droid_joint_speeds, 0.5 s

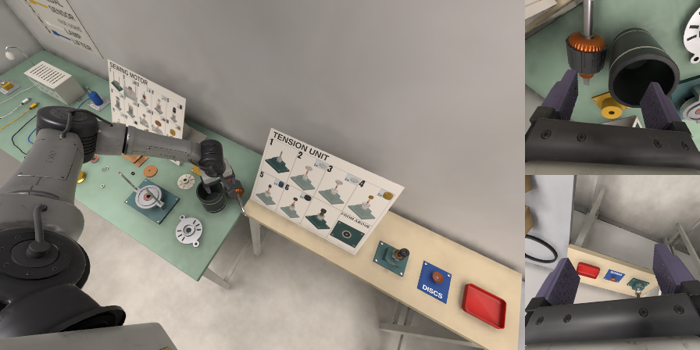R joints -22 46 25 118 52 -94 138, 326 -512 1108, 18 1 -98, -71 69 -13, 94. L joints 33 67 -73 98 -119 58 -75, 378 432 961, 0 0 -100, -94 35 0, 80. Torso joints 600. Base. Head 45 61. Camera 206 46 1731, 34 34 -88, 71 -71 0

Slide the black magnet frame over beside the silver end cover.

[0.00, 0.00, 0.00, 0.00, 0.00, 0.00, 0.00, 0.00, -0.05, -0.07, -0.02, -0.13, -0.02, -0.09, -0.05, 0.58, 0.000, 0.000, 0.000, 0.000, 0.00, 0.00]
